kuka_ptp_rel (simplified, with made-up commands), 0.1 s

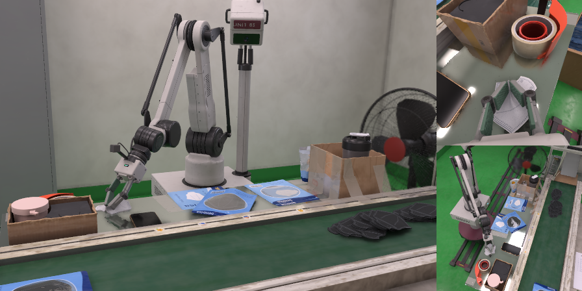R joints 44 15 143 -12 45 -164, 464 -471 19, 41 -60 -69, -82 -57 0, 4. Torso joints 61. Camera 1801 -676 536, -90 37 -24, 38 92 2

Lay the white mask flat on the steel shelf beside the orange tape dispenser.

PTP_REL {A1 0.00, A2 0.14, A3 0.20, A4 0.00, A5 0.00, A6 0.00}
GRIP(44.3)
